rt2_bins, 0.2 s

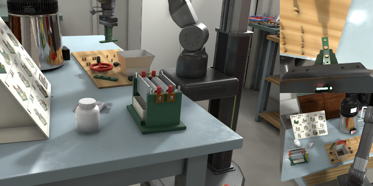R 360 -360 910, 0 0 -100, 28 -96 0, 19. Base. Camera 823 1241 1256, -35 -86 -36, -93 37 3

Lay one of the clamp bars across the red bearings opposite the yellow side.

0 132 161 143 128 128 125 255 128 128 128
